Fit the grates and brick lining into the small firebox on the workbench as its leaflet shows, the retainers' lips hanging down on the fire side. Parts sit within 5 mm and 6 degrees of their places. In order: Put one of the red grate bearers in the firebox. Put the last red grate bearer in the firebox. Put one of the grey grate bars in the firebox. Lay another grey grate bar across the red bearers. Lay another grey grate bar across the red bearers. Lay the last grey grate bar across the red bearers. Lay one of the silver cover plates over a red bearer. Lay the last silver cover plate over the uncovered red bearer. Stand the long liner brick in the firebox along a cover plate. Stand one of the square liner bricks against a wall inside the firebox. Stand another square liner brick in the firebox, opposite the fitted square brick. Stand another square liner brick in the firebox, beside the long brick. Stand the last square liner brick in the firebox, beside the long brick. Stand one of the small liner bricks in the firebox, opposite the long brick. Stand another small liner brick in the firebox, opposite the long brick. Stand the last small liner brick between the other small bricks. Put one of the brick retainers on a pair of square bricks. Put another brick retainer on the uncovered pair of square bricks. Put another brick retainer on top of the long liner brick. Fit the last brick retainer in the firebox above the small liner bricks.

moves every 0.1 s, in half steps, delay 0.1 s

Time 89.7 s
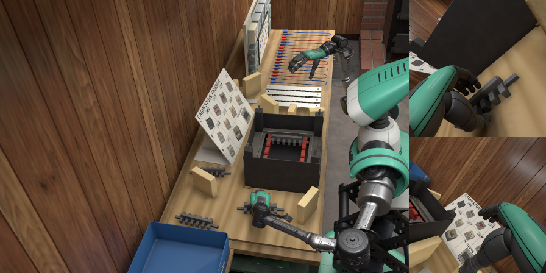C539 R583762669446582480423442472096t515488623i521606624m504606625r487607622l472604602e647816676 L523831533494593537479535409050t515486624i521420625m504421625r487420621l473419609e583782446

hold
L498500499
hold
L500500500
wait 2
L500480500t500495500i500505500m500505500r500506500l500507500
L500460500t500489500i500511500m500511500r500511500l500513500
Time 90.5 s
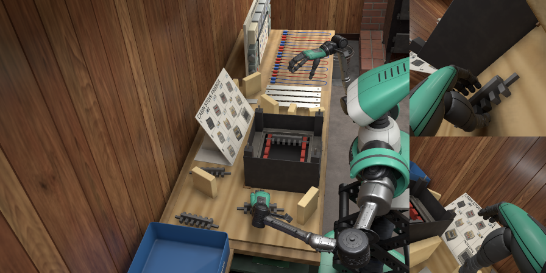C539 R583762669446582480423442472096t515488623i521606624m504606625r487607622l472604602e647816676 L522830533494593537479535409049t515485624i521421625m504421625r487421621l473420609e583782446

L500438500496500499500t500488500i500512500m500512500r500512500
L501426502493498496500t500496500i500504500m500504500r500505500l500503500
L499414504483498492500t501492498i499504499m500502499r500504500l500502500e482478509
L498410509476498488500t500501500i500501500m500502500
L493426512469498483500t500498500i500503500m500504500
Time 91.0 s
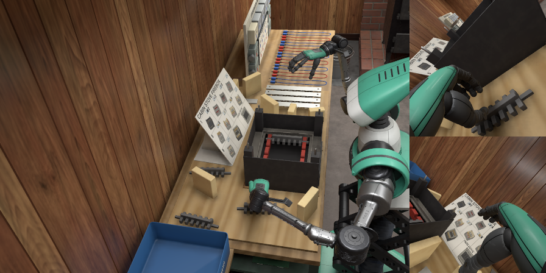C539 R583762668446582480423442472096t515488623i521606624m504606625r487607622l472604602e647816676 L522812533497596529482528406026t515473623i521432625m504431625r487433622l473431609e582779446

L490450517466496482500t500498500i500501500m500500501
L490472517471496485500t501482495i499509498m500503499
L493484512479498489500t500501500i500499500m499500500
L495494505488500495500t501492498i500504499m500504499
Lt499508503i500497502m500500501
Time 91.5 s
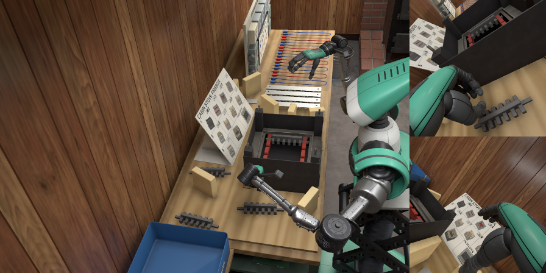C539 R583762669446582480423442472096t515488623i521606624m504606625r487607622l472604602e647816676 L520803536509599505486506401016t516466622i521436624m504435625r487434621l473432609e570775455

Lt500496500i500502500m500501500
Lt501489497i500506499m500503499
Lt500504501i500499500m500499500
Lt499508502
L502500501
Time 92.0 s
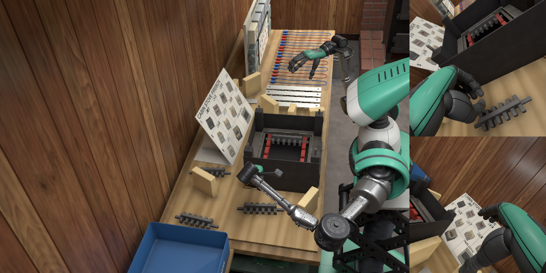C539 R583762669446582480423442472096t515488623i521606624m504606625r487607622l472604602e647816676 L520803536509599504486505401016t516467624i521437625m504435625r487434621l473432609e569775456

hold
L500500500
hold
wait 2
L499534498
L499568496
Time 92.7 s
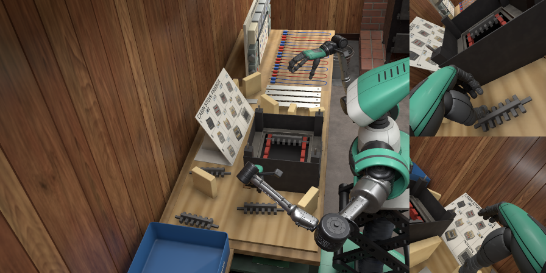C539 R583762669446582480423442472096t515488623i521606624m504606625r487607622l472604602e647816676 L520803536509599504486506401021t515471624i521435625m504435625r487434621l473432609e569775456

L499592496
L497594497498500501500
L498582499e505514497
L500560500
L500536500
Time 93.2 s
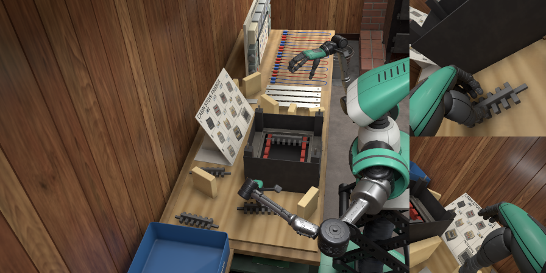C539 R583762668446582480423442472096t515488623i521606624m504606625r487607622l472604602e647816676 L520824535510599503486505401021t515471624i521435625m504435625r487434621l473432609e570781455

L502522499
L502510499
hold
L499504498
Lm500499501
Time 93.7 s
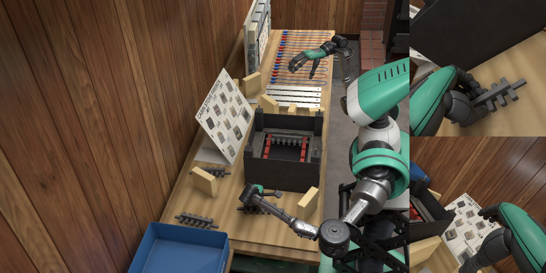C539 R583762669446582480423442472096t515488623i521606624m504606625r487607622l472604602e647816676 L520829535509600504486505401021t515471624i521435625m504435624r487434621l473432609e571782455

Lt500497500i500502500m500501501r500503500l500502500
Lt500494500i500504500m500503501r500505500l500504500
Li500504500r500505500l500504500
Lt500495500i500504500m500504501r500505500l500504500
Lt500495500i500504500m500504500r500505500l500504500
Lt500495500i500505500m500504500r500505500l500504500
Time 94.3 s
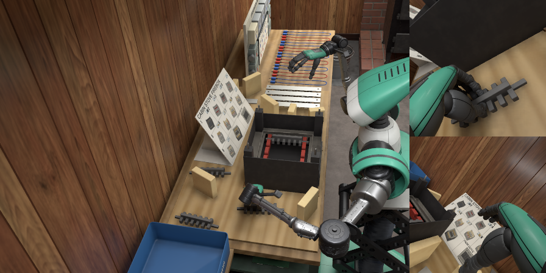C539 R583762669446582480423442472096t515488623i521606624m504606625r487607622l472604602e647816676 L520829536509600504486505401012t515465625i521440625m504438625r487440622l473437609e571782455

Lt500501500i501500500m500505500r501500500l500504500
Lt500501499l500504500
Lt501490497i500505498m500500499r500503499l500504500
Lt502476491i499512496m500503498r500503499
Lt504467485i498518493m500506497r500505498
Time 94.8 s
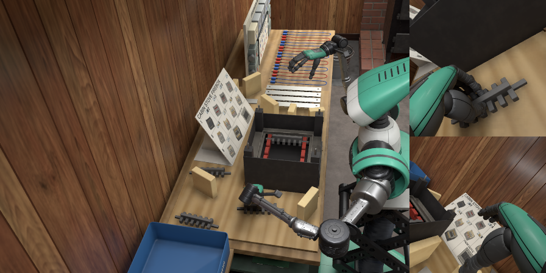C539 R583762669446582480423442472096t515488623i521606624m504606625r487607622l472604602e647816676 L520829536509600504486505401008t515464624i522441625m504440624r487441622l473443609e571782455

Lt504466484i498519493m500508497r501506498
Li499519492
Lt505468484m501508497
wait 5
L499498498
L501492498
L499478498
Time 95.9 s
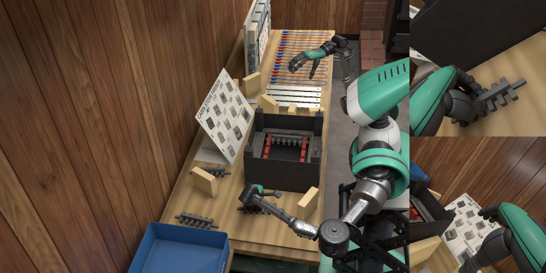C539 R583762669446582480423442472096t515488623i521606624m504606625r487607622l472604602e647816676 L520829535509600503486505401006t515462624i521441626m504440624r488440622l473444609e571782455

L499462498
L501432502
L502402501t502468484i498520491r500505498
L502384501
L502382501e490468509
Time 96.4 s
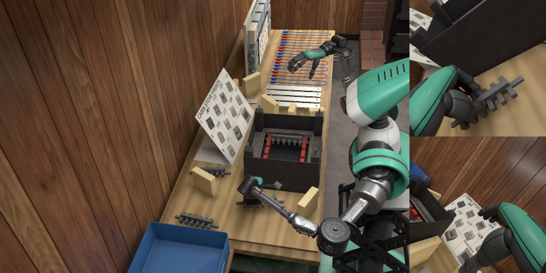C539 R582762668446582480423442472096t515488623i521606624m504606625r487607622l472604602e647816676 L520815535509600503486505401006t515462624i518440626m504441624r488443621l473444609e570779455

L503384503i503522491e488466511
L503382505e484466517
L507384513500502500500e479468524
L511386520t500466483i492516493m500506497e478464528
L519388532502502499500t502465483i490512495m500505498r501507497
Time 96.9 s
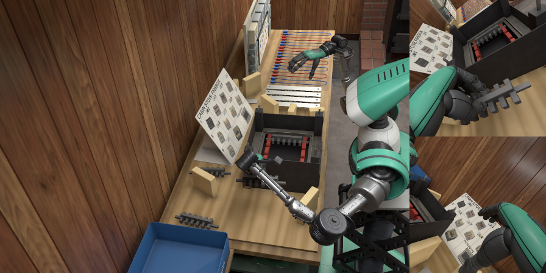C539 R582762668446582480423443472096t515488623i521606624m504606625r487607622l472604602e647816676 L520786537509600503485505401006t516465625i530445625m504442624r487441622l473444609e566771459

L526398543t503464483i492514494
L534412561500504500500t505466483i496517492
L540428576500504500500i498520491m500506497r501504498
L545452587500504500500e475470548
L549470595500504500500e480472544
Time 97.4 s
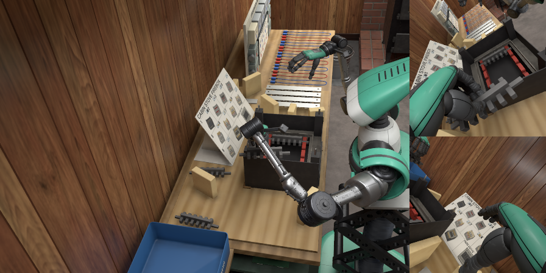C539 R582762669446582480423443472096t515488623i521606624m504606625r487607622l472604602e647816676 L529763554510599503482505402006t514462624i521440626m504442624r488443621l473444609e558760472

L552488596502504499500e481484546
L552492598502504499500t504468484i499521491r500502499e481486548
L552500596502504499500e481488553
L552502598502504501500e483486556
L552512596502504501500e484490560
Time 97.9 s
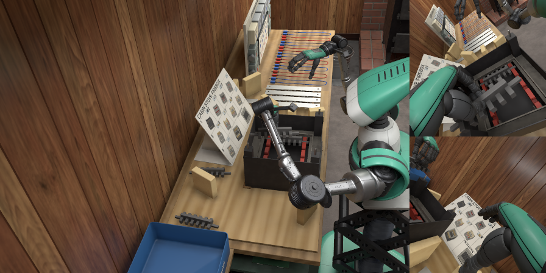C539 R583762669446582480423443472096t515488623i521606624m504606625r487607622l472604602e647816676 L541763578510599503479505402006t514462624i518440626m503442624r488444621l473444609e554757483

L549520595502504501500e486496557
L545538585502504499500e488502551
L540556574i503522490r500501500
L528576553502502499500
L518592530
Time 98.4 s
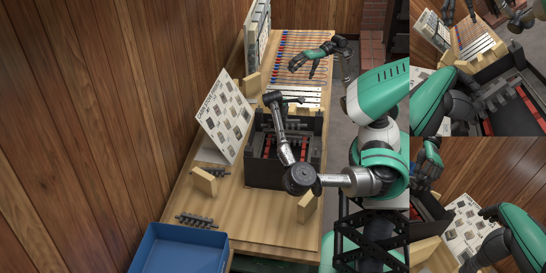C539 R583762669446582480423442472096t515488623i521606624m504606625r487607622l472604602e647816676 L553774600510599503476506403006t516463625i526442626m504441624r487442621l473444609e550757498

L507594513i491514494r501507497e494540491
L501584502e496536486
L499564498e497530490
L501544498i498519492r501504499e498520494
L502520499t505467484i499521491m501506498r500502500e499510496
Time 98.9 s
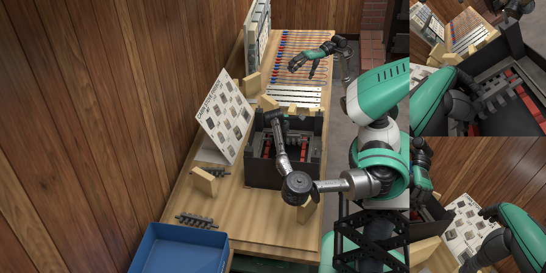C539 R582762669446582480423443472096t515488623i521606624m504606625r487607622l472604602e647816676 L555798603511599504475506403006t514463624i521441626m504442624r488443621l473444609e548768497

Le500500500
L501494498
L501492498t506467484r500504499
hold
hold
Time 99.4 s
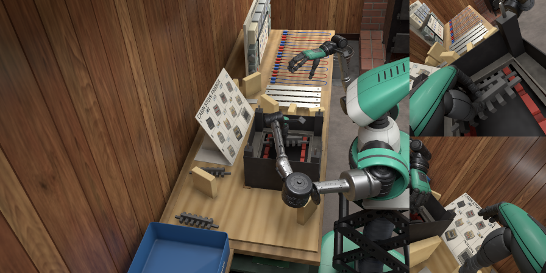C539 R582762669446582480423442472096t515488623i521606624m504606625r487607622l472604602e647816676 L555799603510599504475506403006t513462624i516441625m504442624r487444621l473444609e548768497

hold
L501490498
Li504522491
hold
hold
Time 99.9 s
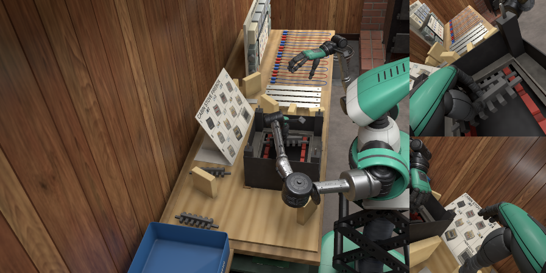C539 R582762669446582480423442472096t515488623i521606624m504606625r487607622l472604602e647816676 L555799603510599504475506403006t516463625i524441626m504442624r487443622l473444609e549768496

Li493516492r501506498
L502500499500504500500i492513493r501508497
L502512501500510500500t503465483i493515493
L502518501500512500500i497519491
L500514500500510500500t503467484i497522491r501504498
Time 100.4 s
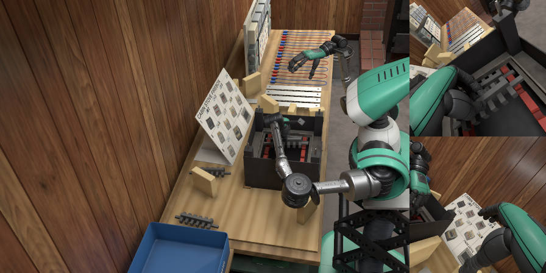C539 R582762669446582480423442472096t515488623i521606624m504606625r487607622l472604602e647816676 L555802603511599503471506405006t516462625i522440626m504442625r487444622l473444609e548769497

L500512500499508498500
L502510499
L502512499
L502514499r500503499
L502510499
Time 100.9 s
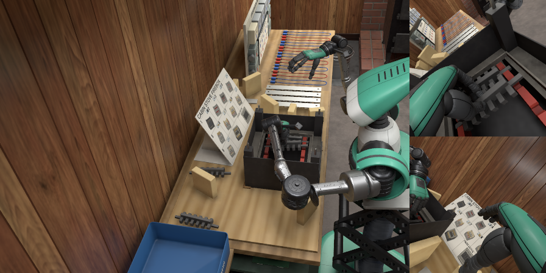C539 R583762669446582480423442472096t515488623i521606624m504606625r487607622l472604602e647816676 L555806603512599503466507406006t514463625i519442626m504442624r488444621l473444609e548773498

L500512500
L501512502
hold
hold
L501494504t504466483i501519491m500503498r500501500
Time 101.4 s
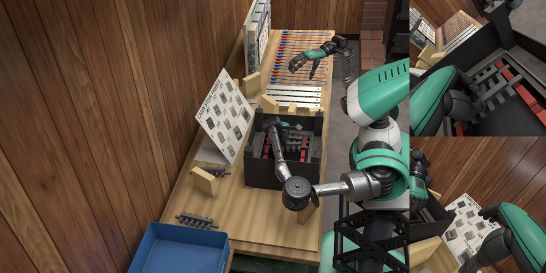C539 R583762668446582480423442472096t515488623i521606624m504606625r487607622l472604602e647816676 L555807603512599503467507406006t514464625i519443625m504443624r488445621l473444609e548774498

L501480504
L501472504e501482502
L502466499t502466483i495519491m500505498r501504498e501478498
hold
L501486498
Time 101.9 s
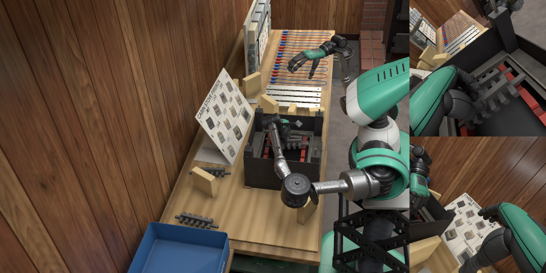C539 R583762669446582480423442472096t515488623i521606624m504606625r487607622l472604602e647816676 L555803603512599503467506406006t515462624i519441626m504441624r488445621l473444609e548771498

L500492500t504468484i501522490r500501500
hold
L502492499502500501500
L503494497504500509500
L505496495508502514500
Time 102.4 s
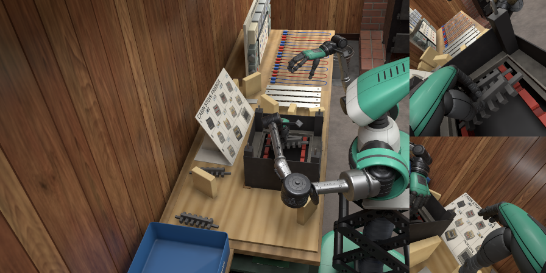C539 R582762669446582480423442472096t515488623i521606624m504606625r487607622l472604602e647816676 L555803603511599503467507406006t514462624i517441625m504441624r488446621l473444609e548771498

L507496496509502518500
L507496496509502518500t504468484i503523489r500499501
L505496497506502517500
L505498497505502511500
L503502497504500507500
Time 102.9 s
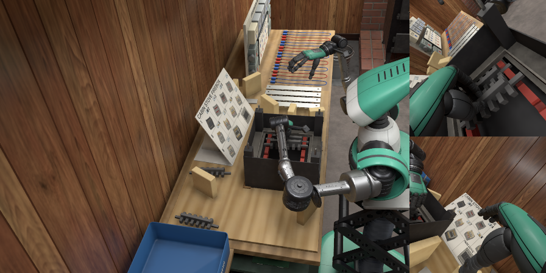C539 R582762669446582480423442472096t515488623i521606624m504606625r487607622l472604602e647816676 L555804603495599510464508407006t514462624i517441625m504441625r488446621l473444609e549770494

L501508498
L499510498500500500500
L502508499
L502504499
L502502499
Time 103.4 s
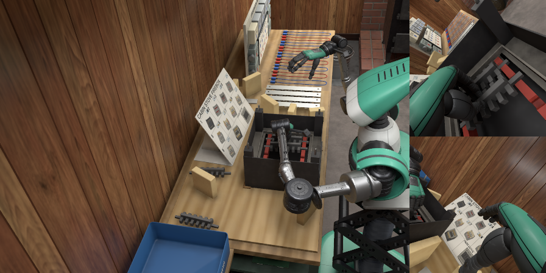C539 R582762669446582480423442472096t515488623i521606624m504606625r487607622l472604602e647816676 L555807603494599511464508407006t514462624i517441625m504441625r488446621l473444609e549772493

hold
L502496499
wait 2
L502498499t501483494i502513496m500503499
L502494499t499500500i500501500m500501500
L501478498t500501500i499499500m500499500r500499500l500499500
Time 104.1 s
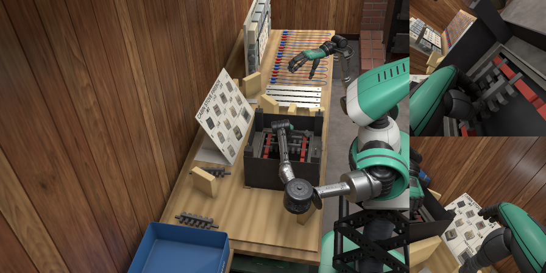C539 R583762669446582480423442472096t515488623i521606624m504606625r487607622l472604602e647816676 L555808603493599511464508407006t514462625i518441625m504441625r488446621l473444609e549772493

L502456499t500501500i499498500m500498500r500498500l500498500e501476502
L502436499t500502500i500497500m500496500r500496500l500496500e502466506
L500422500t501509500i502493500m500492501r500490500l500492500e502464508
L495406495500494500500i503495500m500494501l500492500e504458507
L489400490499486498500i503498500m500498501r500493500l500493500e507450504
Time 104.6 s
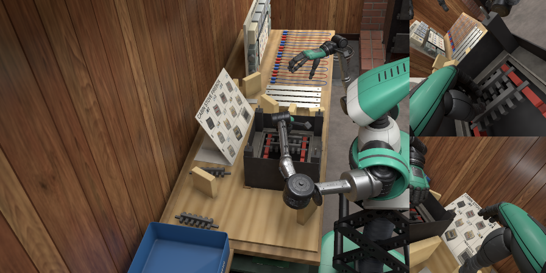C539 R583762669446582480423442472096t515488623i521606624m504606625r487607622l472604602e647816676 L555795603493599511464508407014t514466625i518437626m504437625r488441621l473440609e549766494

L477404481499474498500i502500500m500501500l500496500
L463418470499462496500
L451438461499454496500
L443456457499450496500
L441470455499448496500
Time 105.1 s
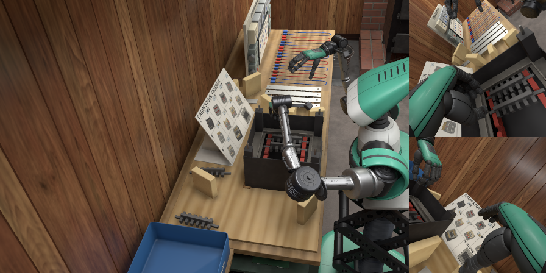C539 R583762669446582480423442472096t515488623i521606624m504606625r487607622l472604602e647816676 L548773597493599509490508401022t515472625i521435625m504435625r488434621l473432609e552755490

L441478455499448496500
L440486453499448496500e520482464
L440492453501446496500e519484468
L440494453501446498500e517488471
L440498453501448498500e516488475
